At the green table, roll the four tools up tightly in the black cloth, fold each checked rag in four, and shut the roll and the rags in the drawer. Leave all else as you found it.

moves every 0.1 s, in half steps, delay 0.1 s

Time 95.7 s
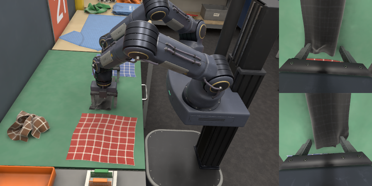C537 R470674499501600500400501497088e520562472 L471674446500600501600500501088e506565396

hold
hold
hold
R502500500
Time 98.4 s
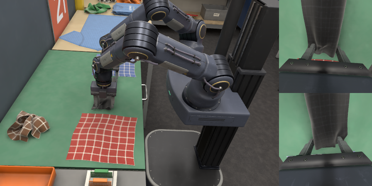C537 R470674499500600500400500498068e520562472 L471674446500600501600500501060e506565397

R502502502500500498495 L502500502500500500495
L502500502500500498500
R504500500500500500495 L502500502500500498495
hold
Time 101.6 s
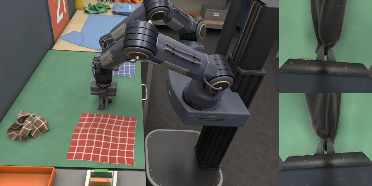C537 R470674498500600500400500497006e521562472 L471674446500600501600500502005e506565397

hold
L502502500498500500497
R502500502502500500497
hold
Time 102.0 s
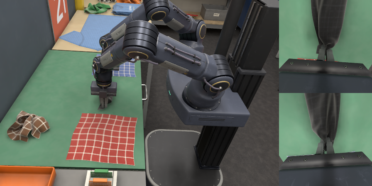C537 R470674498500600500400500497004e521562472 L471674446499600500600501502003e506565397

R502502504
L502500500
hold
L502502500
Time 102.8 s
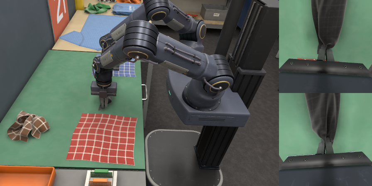C537 R470674498500600500400500497003e521562472 L471674446500600500600500502003e506565397

hold
hold
hold
hold
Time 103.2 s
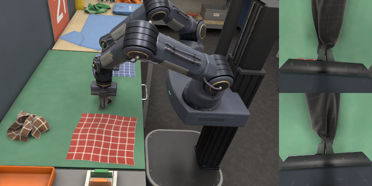C537 R470674498500600500400500497003e521562472 L471674446500600500600500502003e506565397

R500494502500502500500 L502494500500500498500
R500486502 L500486500
R498482502 L498482500
R498480502 L498480502
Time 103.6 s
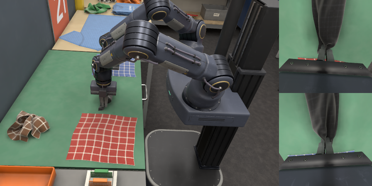C537 R470672499500600500400500498003e521561472 L471673446501600500600499502003e506564397

R496480500 L496480502
R494482501 L494480502
R492484501 L494482501
R492484501 L492482501
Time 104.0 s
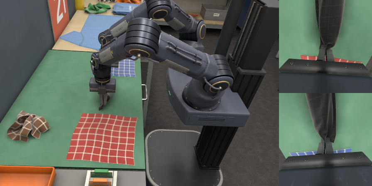C537 R468669499500600500400500498003e522560472 L469669446500600500600499502003e507563396

R492484501 L492484501
R492484501 L492484501
R492484501 L492484501498500500500
R490484501 L490482501
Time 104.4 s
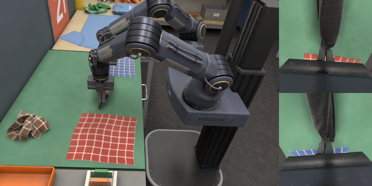C537 R466666498500600500400500498003e523559472 L467666446501600500600499502003e508562396

R490484501 L490482501
R492486501500502500500 L492484501
R496490500 L494490501
hold
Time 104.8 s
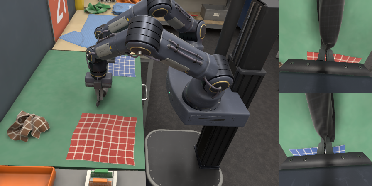C537 R464663498500600500400500499003e523559472 L465663446500600500600500502003e508561397

hold
hold
hold
hold
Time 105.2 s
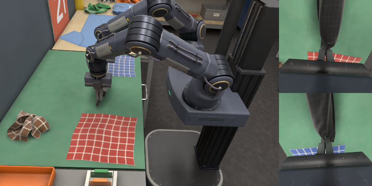C537 R464663498500600500400500499003e523559472 L465663446500600500600500502003e508561397

hold
B506500500
B519500500
B535500500
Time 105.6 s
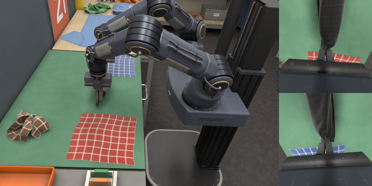C537 R462663498500600500400500499003e520559472 L463663446500600500600500502003e505561397

B546500500
B547500500
B539500500
B524500500
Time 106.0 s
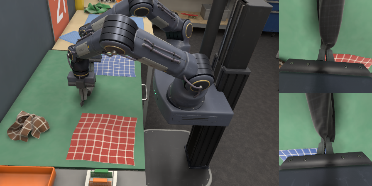C537 R443664498501600500400501499003e502559472 L444664446501600500600499502003e487561396

hold
hold
hold
hold
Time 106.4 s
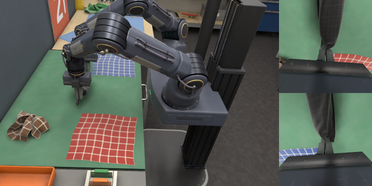C537 R442663498500600500400500499003e500558472 L443663446500600500600500502003e485561396

hold
hold
hold
hold
hold
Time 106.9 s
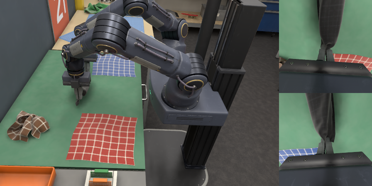C537 R441663498500600500400500499003e500559472 L442663446500600500600500502003e485561396

R508500501501500490500 L508500501501500490500
R514500501500500480500 L514500501500500480500
R516500503500500474500 L516500501500500474500
R516500503500500472500 L516500503500500472500
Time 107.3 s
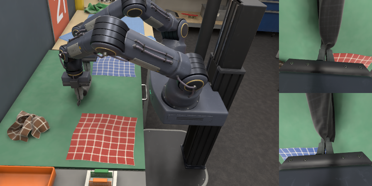C537 R443663498511599500401511499003e497561472 L444663446512599500599488502003e483565396

R516500503500500472500 L516498503502500472500
R516500501500500474500 L516498501502500474500
R516500501500500474500 L516500501500500474500
R516500501500498474500 L516502501500500474500
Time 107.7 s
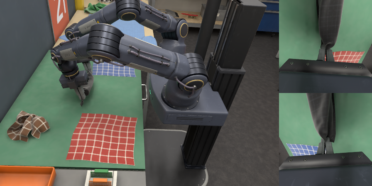C537 R446663498530595500405530498003e492566475 L447663446530595501595470502003e480571398

R514504503502500474500 L514504501500500474500
R512504501502500474500 L514504501500498474500
R512506501500500472500 L512506501500500474500
R510504501500500472500 L512506501500500474500
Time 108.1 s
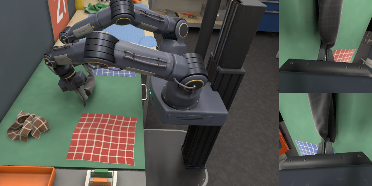C537 R448665498548588501412548498003e486573478 L450665446548588501588452502003e476578401

R510506501500500474500 L510504501500500474500
R510504501500500476500 L510504501500500474500
R508502501501500484500 L508502501501500484500
hold
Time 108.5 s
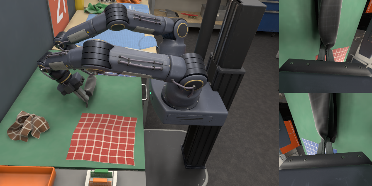C537 R450666498561579501421561498003e481580481 L451666446561579501579439502003e473585405

hold
hold
hold
hold
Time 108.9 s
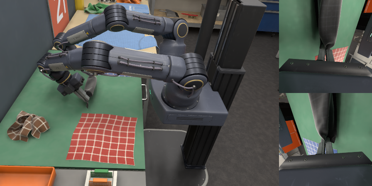C537 R450666498562579502421562499003e481581481 L451666446561579501579439502003e473585404

hold
hold
hold
hold
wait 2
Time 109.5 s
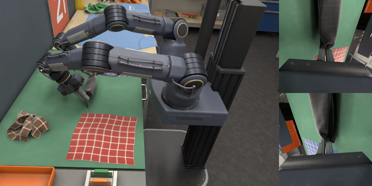C537 R450666498562579502421562499003e481581481 L451666446561579501579439502003e473585404

hold
hold
R498504500 L498502500500500498500
R494508501498500498500 L494506499
R492510501 L492508499500500498500
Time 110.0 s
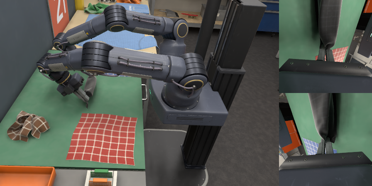C537 R449667498562579501421562498003e480582482 L450666446562578501578438502003e473587405

R492508501500500498500 L492508499500500498500
R492506501 L492506501
R492506501500500498500 L490506501500500498500
R492506501 L490506501
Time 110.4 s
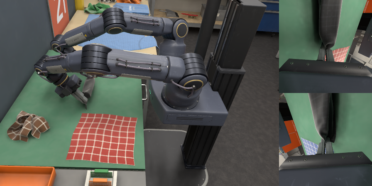C537 R447668498563578501422563498003e478585484 L448668446563578501578437502003e472589407

R490506501500500498500 L490506499500500498500
R490504501 L490504499500500498500
R490504501 L490504501
R490504499 L490504501500502498500
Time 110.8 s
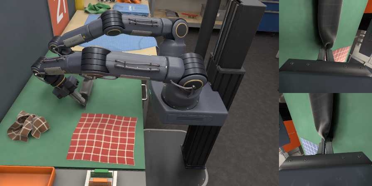C537 R445670498564577501423564498003e477588486 L446669446564577501577436502003e471593410

R490504501500500498500 L488504499
R488504501 L488504499500500498500
R488504501500500498500 L490504501
R490504499 L490502501
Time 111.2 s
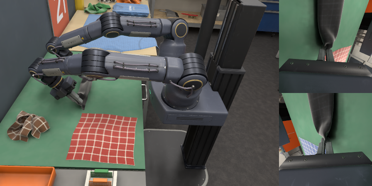C537 R442671498565576501424565498003e475592489 L443671446565576501576435501003e470596413

R490502499 L490502501500500498500
R488502501500500498500 L488502499
R488502501 L490502501
R490502501500500498500 L488502501500500498500
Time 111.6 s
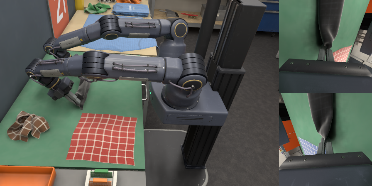C537 R439672498566575501425566498003e473596492 L440671445566575501575434502003e470600416

R490500501 L488502501
R488502501500500498500 L488502499
R490502501 L490500499
R494500501 L496500500500500498500
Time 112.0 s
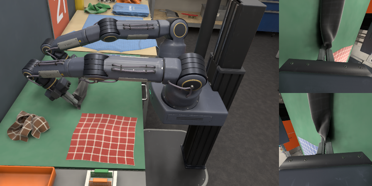C537 R436672498567575501425567498003e471601496 L437672445567575501575433502003e470605421

hold
L504498500
hold
hold
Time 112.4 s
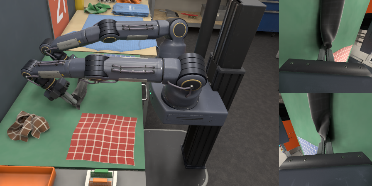C537 R436672498567575501425567498003e471601496 L437672446567574501574433501003e470607423

hold
L506498499
R504498500
hold
hold
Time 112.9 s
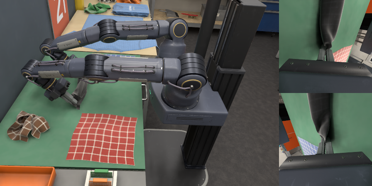C537 R436672498567575501425567498003e471601496 L437672446567574501574433501003e470606422

hold
hold
R506500499501500506500 L504500500501500508500
R508500501499500514500 L508500499499500516500
R508498499500500518500 L510498497500500520500
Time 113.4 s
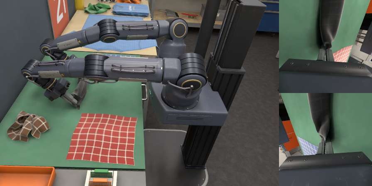C537 R436672498565576501424565498003e472597493 L437672446565576501576435501003e470601418

R508500501500500520500 L510498499500500518500
R506500501502500518500 L506500501500500518500
R506500501502500518500 L506500501500500520500
R506500499500500518500 L506500499500500520500e509468465
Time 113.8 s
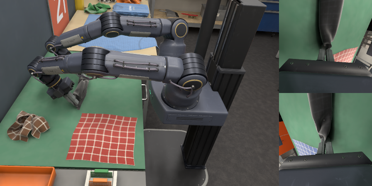C537 R437672498554584501416554498003e477588486 L439673446554584501584446502003e471591410

R506498499500500518500 L506498499502500518500
R506498501501500512500
L504498500500500504500
hold
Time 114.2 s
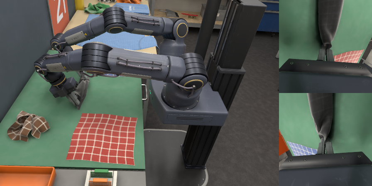C537 R438672498545589501411545498003e480583482 L439673445545589501589455501003e473587406

hold
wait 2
L500498502
hold
hold
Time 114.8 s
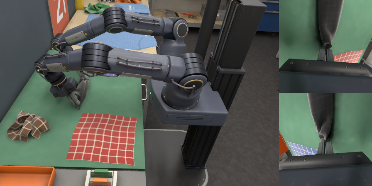C537 R438673498546589501411546499003e479583482 L439673445545589501589455501003e473587406

hold
hold
R504498500498500500514 L504498502500500500514
R504496500498500500511 L506496501498500500511
R504496500
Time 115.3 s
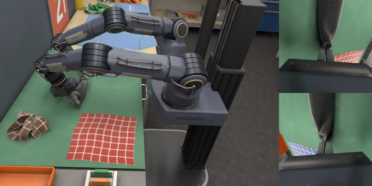C537 R438672498546589500411546498004e479583483 L439673446545589501589455501005e473587406

L502496500500500500500
L502498500
hold
hold
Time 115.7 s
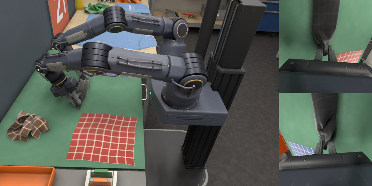C537 R439672498546589500411546498014e480582482 L440672446545589501589455502014e473587406

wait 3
R501498512500500502500 L501498490
R502496524 L502496478500500502500
R503492530500500504500 L502492472500498504500
R500492528499500506500 L502490474502498506500
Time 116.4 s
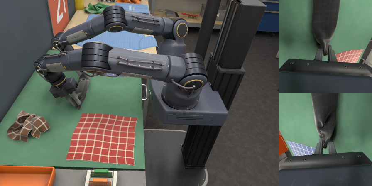C537 R439672501545589500411545498014e480581483 L440672443545589501589455502014e474585403

R498490526495502506500 L502490476505498508500
R500488526493504507500 L500488476507496507500
R500486524491504509500 L500486478509496507500
R500484522491504509500 L500484480511496509500
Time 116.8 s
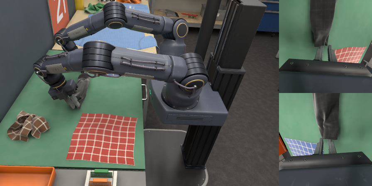C537 R438670506541591496409541498014e480577486 L439670438540591505591460502014e476581396

R500482518489504511500 L500482482511496511500
R500480518489504513500 L500480482511496513500
R499478516487504515500 L501478484511496515500
R501478516487504515500 L503476486511496515500
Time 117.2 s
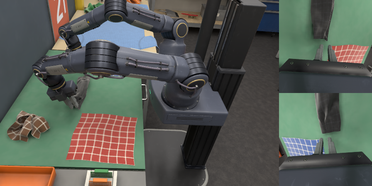C537 R438667510533594488406533498014e481570490 L439667434532594513594467502014e481576388

R501476514487504515500 L503476488511496515500
R501476514487504515500 L503478486511496515500
R501476514489502515500 L501478486513496515500
R503480514489502513500 L501478488511498515500
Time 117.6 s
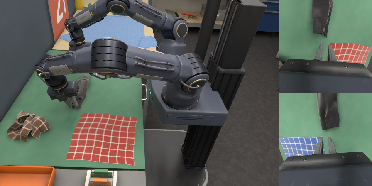C537 R438662513522595479403522498014e483562494 L440662431522595522597477502014e487571380

R503486510493502509500 L501484492507498509500
R502494506
hold
hold
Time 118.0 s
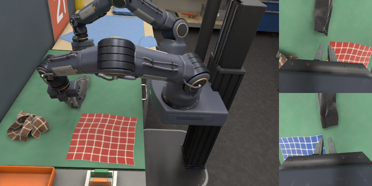C537 R438660514517595475402517498014e484560496 L439660429516595526598483502014e490569377

hold
hold
B498497500
B493487500
B486474500
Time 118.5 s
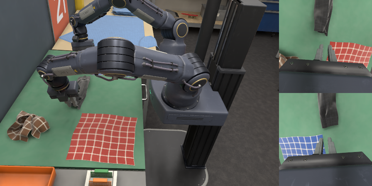C537 R439660515517595475402518498014e485560498 L440660431517595526598482502014e491569379

B480461499
B474451499
B471447499
B471447499
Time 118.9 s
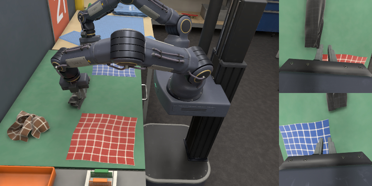C537 R448660535517595475402517498014e494559517 L450660450516595526598482502014e500569398

B475452499
B479459500
B485472499
B492485499
